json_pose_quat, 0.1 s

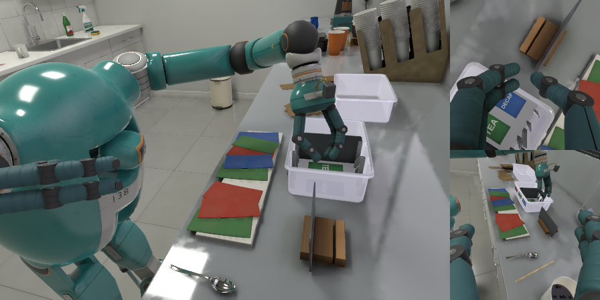R 308 -273 293, 41 87 -29, 91 -34 25, 126, tips 0 -75 146, 12 74 147, -12 74 147. L 592 58 147, 27 -41 -87, -88 -47 -5, 13, tips 0 16 145, 12 -14 147, -12 -15 147. Base. Camera 575 -499 482, -28 81 -51, 96 29 -8
{"right": {"position": [0.308, -0.273, 0.293], "rotation": [0.249, -0.614, -0.519, -0.540], "gripper": 0.126, "thumb": [0.000, -0.075, 0.146], "index": [0.012, 0.074, 0.147], "middle": [-0.012, 0.074, 0.147]}, "left": {"position": [0.592, 0.058, 0.147], "rotation": [0.106, 0.827, -0.502, 0.229], "gripper": 0.013, "thumb": [0.000, 0.016, 0.145], "index": [0.012, -0.014, 0.147], "middle": [-0.012, -0.015, 0.147]}, "base": [0.000, 0.000, 0.000]}

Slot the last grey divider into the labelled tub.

{"right": {"position": [0.309, -0.273, 0.293]}, "left": {"position": [0.588, 0.023, 0.142], "rotation": [0.127, 0.782, -0.568, 0.223], "thumb": [0.000, 0.016, 0.146], "index": [0.012, -0.015, 0.147], "middle": [-0.012, -0.014, 0.146]}}
